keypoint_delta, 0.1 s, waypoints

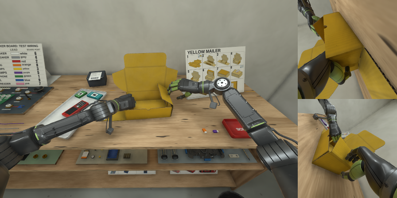R 137 381 505, -46 79 40, -84 -53 7, 46, tips 15 16 125, 21 76 125, 4 78 125, -13 79 122, -28 80 110. L -120 430 509, -16 45 88, -98 0 -18, 0, tips 16 -37 106, 19 -50 108, 7 -45 63, -10 -43 56, -22 -42 51. Base. Head 0 39. Camera 472, 0 63 78, 100 0 0

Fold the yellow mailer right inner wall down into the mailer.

R474508501504495518494493505i501503500m500500500r500500500 L499508499496500500505500502t504479486i505519485r500501500l500500500 B500500500 E504503
